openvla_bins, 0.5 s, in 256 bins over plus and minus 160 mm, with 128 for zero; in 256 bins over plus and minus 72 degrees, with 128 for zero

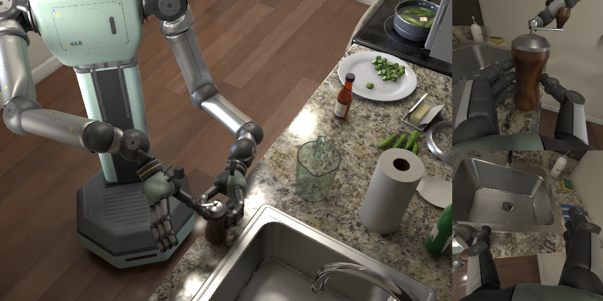R -91 182 1150, 55 83 -5, -55 32 -77, 126, tips 0 -76 145, 23 74 147, 0 74 147, -23 74 147. L -22 175 1300, -31 73 -60, -95 -23 21, 38, tips 0 29 144, 23 -29 146, 0 -27 146, -23 -27 146. Camera 1154, 1 -67 -74

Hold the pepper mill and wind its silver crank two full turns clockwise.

128 128 128 128 128 128 255 128 128 128 128 128 128 128 128 128 128 128 128 128 128 128 128 128 128 48 128 128 128 128 128 128 128 128 128 128 128 128
